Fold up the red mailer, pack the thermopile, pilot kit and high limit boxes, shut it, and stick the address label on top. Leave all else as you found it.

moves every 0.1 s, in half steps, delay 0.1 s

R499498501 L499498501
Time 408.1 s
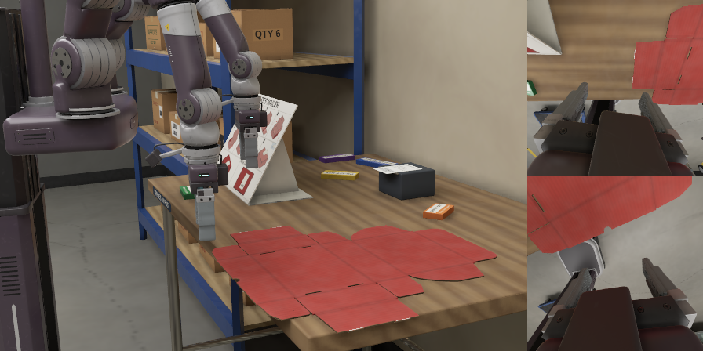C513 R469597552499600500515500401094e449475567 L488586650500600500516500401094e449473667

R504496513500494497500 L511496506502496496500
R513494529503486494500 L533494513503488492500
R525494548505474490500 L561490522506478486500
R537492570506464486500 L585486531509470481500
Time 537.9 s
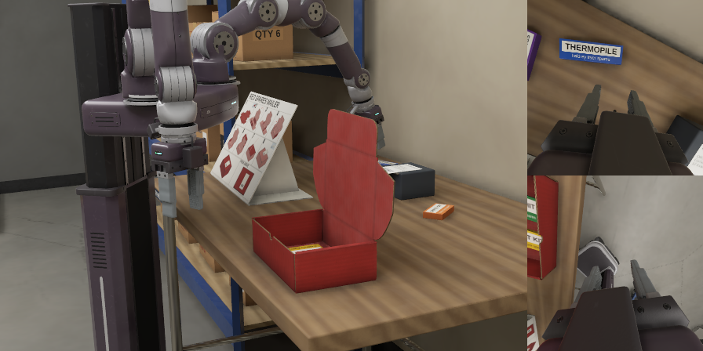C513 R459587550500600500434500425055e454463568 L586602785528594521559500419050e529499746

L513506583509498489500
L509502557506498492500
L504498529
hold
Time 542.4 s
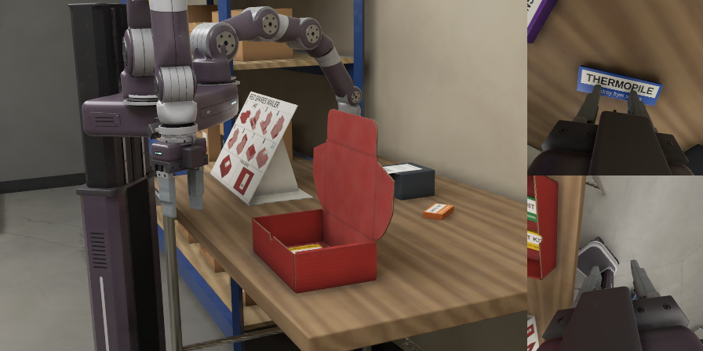C513 R459587550500600500434500425055e454463568 L569619790509599513582500443050e527512753

hold
L499498499
L497494500
L497476500
L499458499500504500503
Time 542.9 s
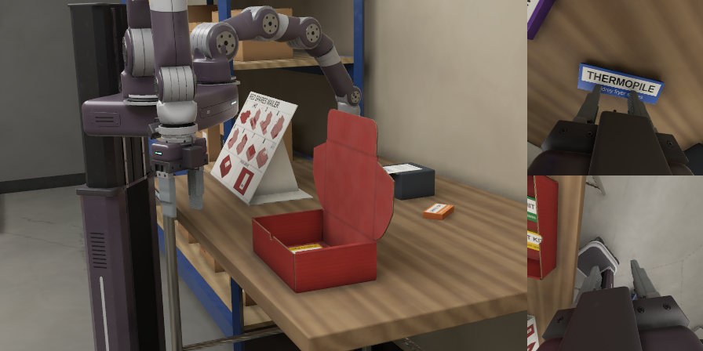C513 R459587550500600500434500425055e454463568 L569618790509599512582500443050e527510753

L501450501500520500500
L503454503501538499504
L504468504501552499500
L504484504501560499505
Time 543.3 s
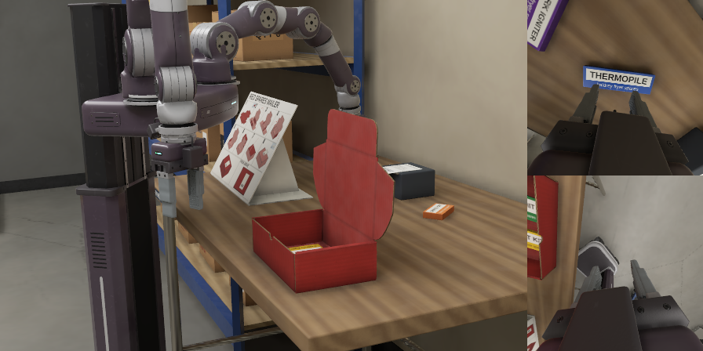C513 R459587550500600500434500425055e454463568 L570610790511599512573500431057e526504753

L507490505503562497500
L506492503503562497504
L503492503503562497500
L503492503503560497504
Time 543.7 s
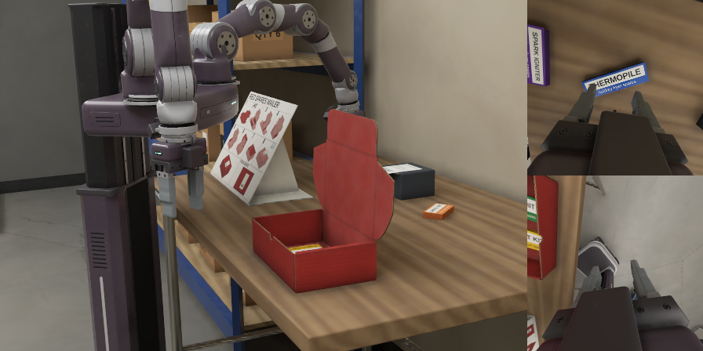C513 R459587550500600500434500425055e454463568 L571607791517598507535501406066e524502755

L503492503503560497500
L504492502503562497504
L503492503501562499500
L504492504503562497503
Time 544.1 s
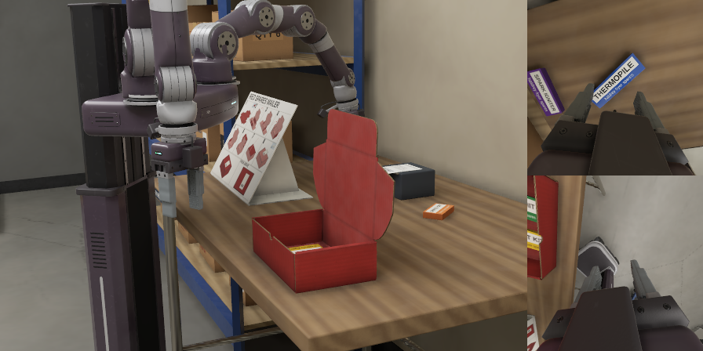C513 R459587550500600500434500425055e454463568 L572606792520598500484503401074e522504757

L503494503503558497500
L501494501503552497500
L500492500501542499500
L500494500501528499500
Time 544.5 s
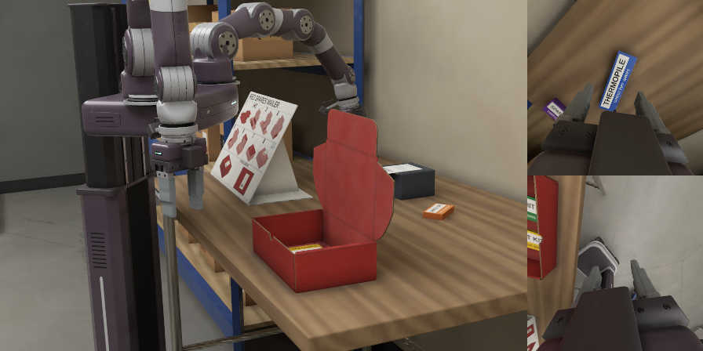C513 R459587550500600500434500425055e454463568 L573605792520598494449505414077e522506758

L500496500501514499500
L499498501500504500503
L497498500
hold
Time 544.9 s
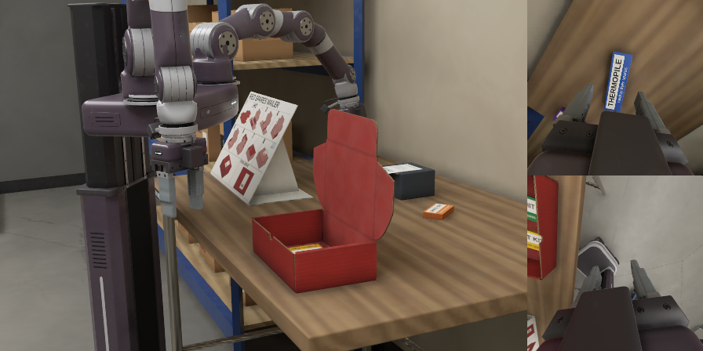C513 R459587550500600500434500425055e454463568 L573604793520598492438506422079e522507759

hold
hold
L500520494
L502544490
L503560492
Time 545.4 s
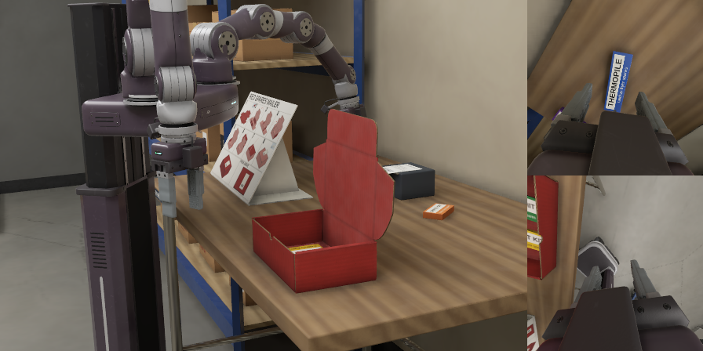C513 R459587550500600500434500425055e454463568 L573608792519598491438505421080e523512759

L502564496501498499500
L500556497
L499540499
L499520499
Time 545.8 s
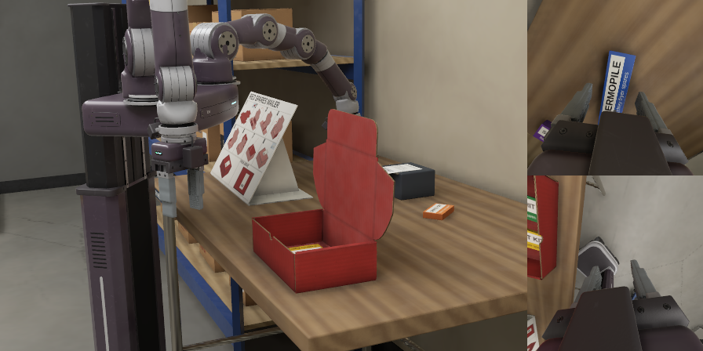C513 R459587550500600500434500425055e454463568 L574620791520598492439506421080e523523758

hold
hold
L497496500500500500460
L497498500500500500460
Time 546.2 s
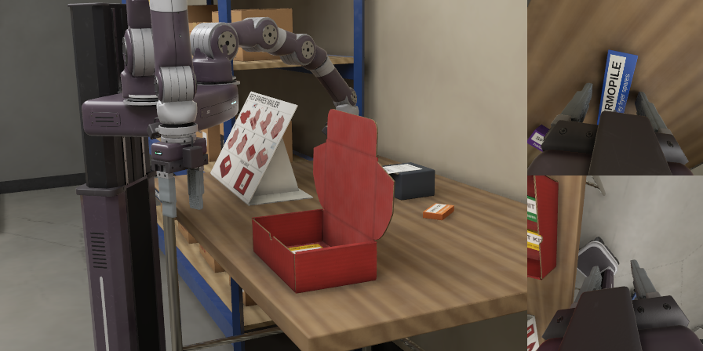C513 R459587550500600500434500425055e454463568 L574622791520598492439506421080e523524758

L497498500500500500471
L499498499
hold
hold
L499472499
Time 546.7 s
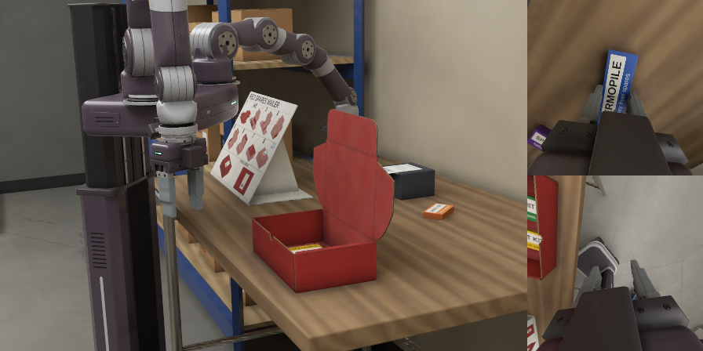C513 R459587550500600500434500425055e454463568 L574622791520598492439506421044e523524758

L499444499
L499410499
L499392490
L496400457500502503500
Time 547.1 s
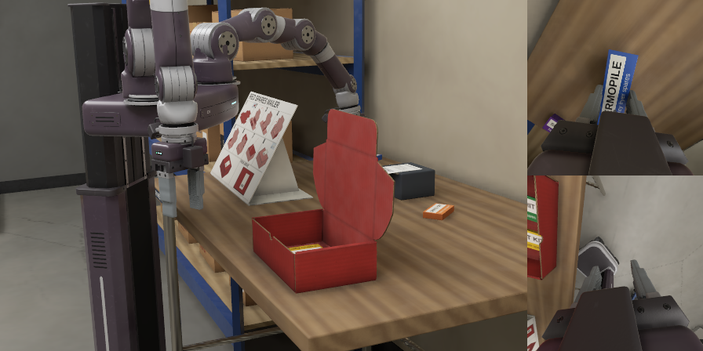C513 R459587550500600500434500425055e454463568 L574609791520598493439507421044e523513758

L496424422
L495452396498504504500
L494472384497504506500
L493482377497504506500
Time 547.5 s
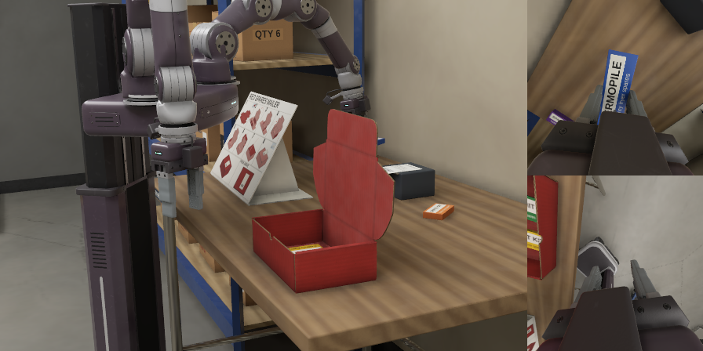C513 R459587550500600500434500425055e454463568 L574595773518598492438505422044e524492750

L493484377498504504500
L491484378498504504500
L493484377498506504500
L494484378498506504500
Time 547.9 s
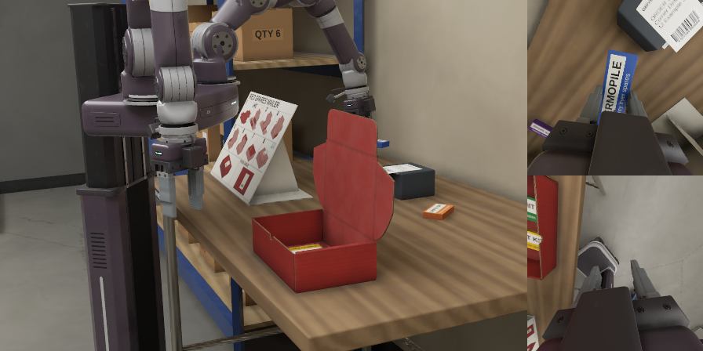C513 R459587550500600500434500425055e454463568 L573592744515599492435503424044e526480732

L494486378498504504500
L491486378498504504500
L487486379500504506500
L472488384500506506500
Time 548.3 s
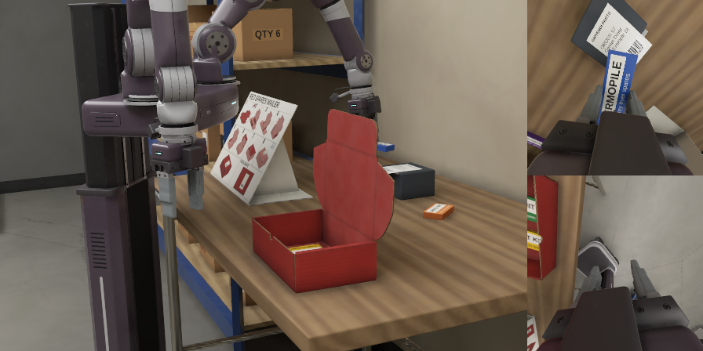C513 R459587550500600500434500425055e454463568 L572590721512599492433502426044e528476720

L455492389501510504500
L434496398503512506500
L420498407504514507500
L416500409505514506500
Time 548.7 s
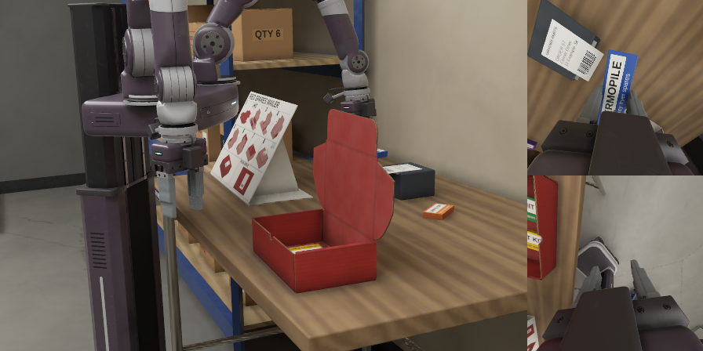C513 R459587550500600500434500425055e454463568 L561589698507600494428501430044e525471705

L415502410505516506500
Re499500501 L416502411504514507500e479488427
L417502413504514507500
L413502414504516507500
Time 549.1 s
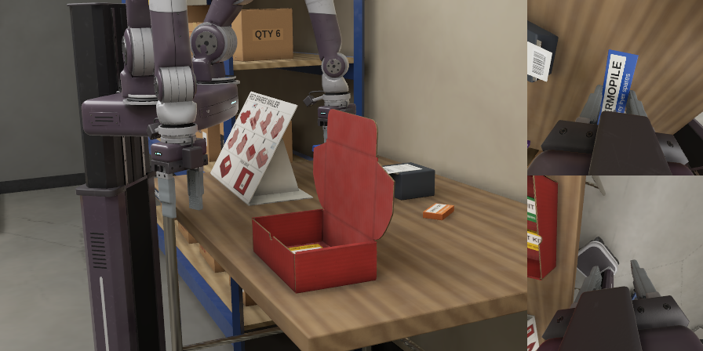C513 R459587549500600500434500425055e454463568 L542590676502600499420501439044e519467685

L409502418503516506500
L403502424500516503500
L400502429499516501500
L398500433499516501500
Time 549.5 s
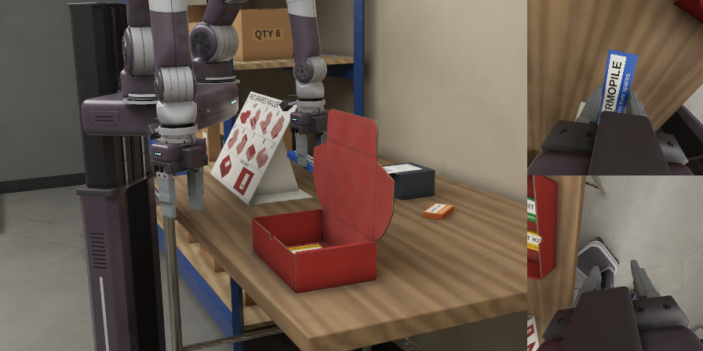C513 R459587549500600500434500425055e453463568 L522591659501600500414501449044e508466670

L398502436500516503500
L398502433499516501500
L404502428499516501500
L432502411496514501500
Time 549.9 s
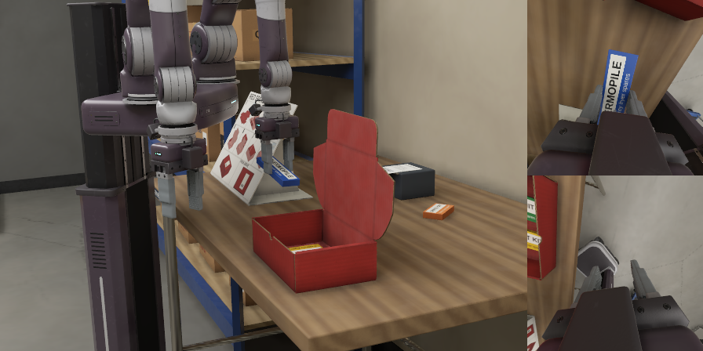C513 R459587549500600500434500425055e454463568 L501591644501600500408501460044e493466657

L466502395494510500500
L504502385490506498500
L529502384487504498500
L540502384487502498500
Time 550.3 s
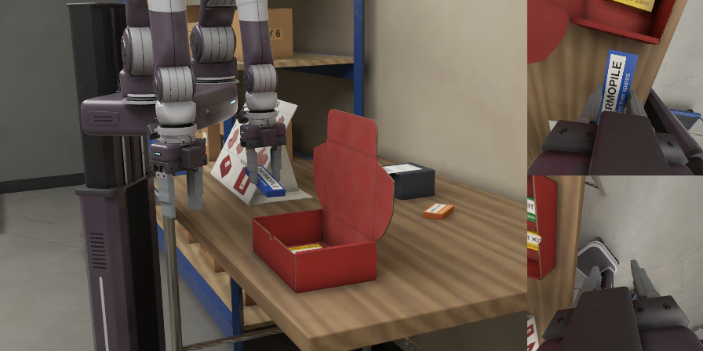C513 R459587549500600500434500425055e454463568 L499592624502600497407500464044e488470650

L543500384487502495500
L542500383487502495500
L543500382487502495500
L543502382487502495500
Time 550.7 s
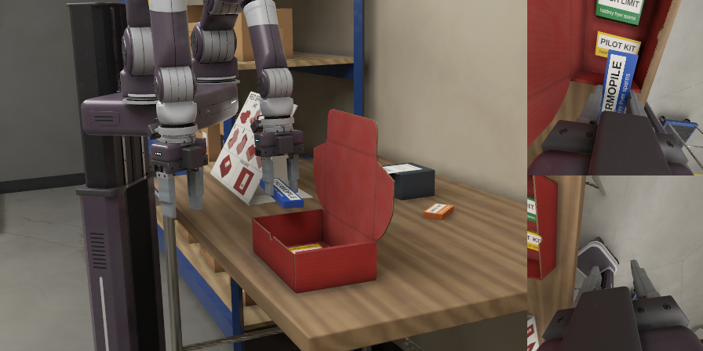C513 R459587549500600500434500425055e454463568 L509593596504599489406500466044e491481641

L543508387487502495500
L539536410487500495500
L537568436489500497500
L525588469
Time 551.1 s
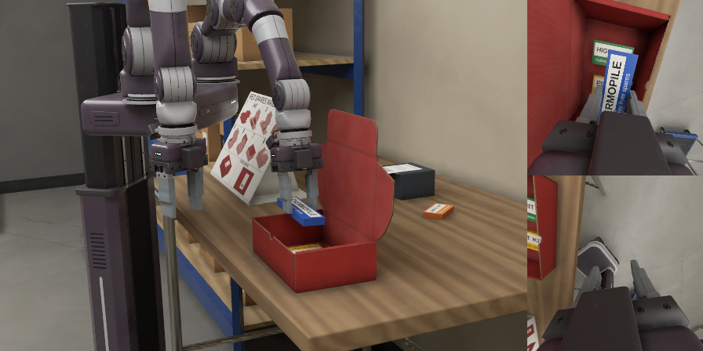C513 R459587549500600500434500425055e454463568 L517598577506598483406500466044e494492636

L516588494
L508568503
L503546503
L500522503
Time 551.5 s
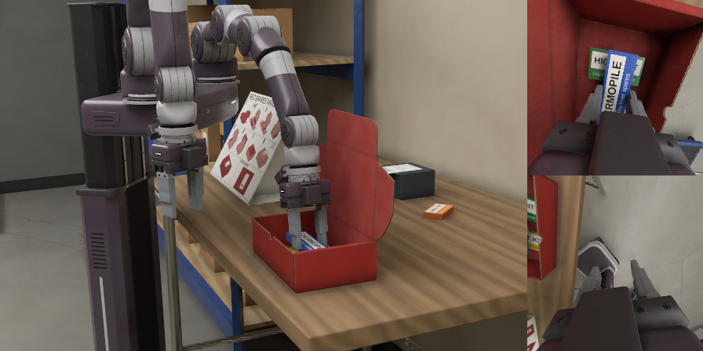C513 R459587549500600500434500425055e454463569 L520616575506598481406499467044e496513633

hold
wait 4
L498498504
hold
hold
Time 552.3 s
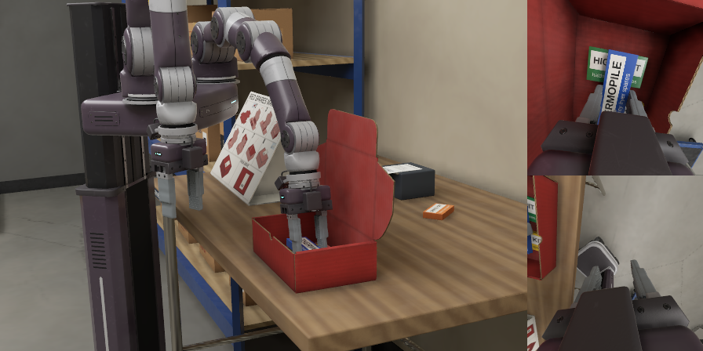C513 R459587549500600500434500425055e454463568 L520617575506598480406500467044e497513633

hold
hold
L499502501500500500514
hold
hold
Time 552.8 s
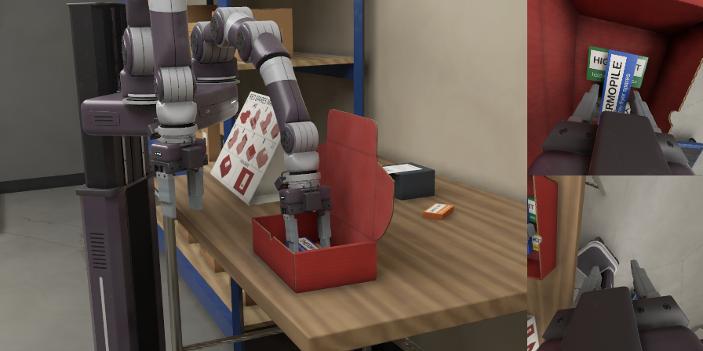C513 R459587549500600500434500425055e454463568 L520617575506598481406500467058e497514633

hold
L498494504
L498480504
L499460501
L497436500
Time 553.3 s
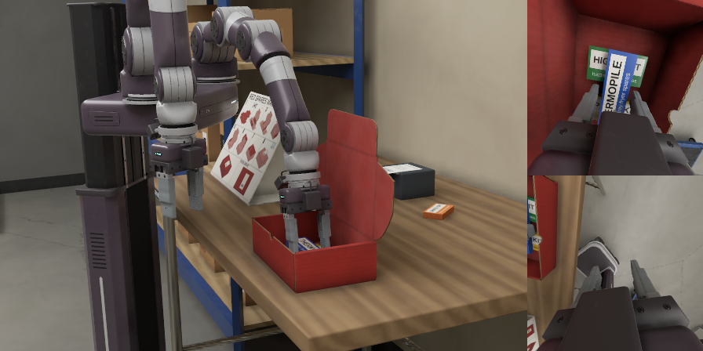C513 R459587549500600500434500425055e454463568 L520616575506598480406499467058e496512633

L492420500
L480422496
L468432492
L468450492
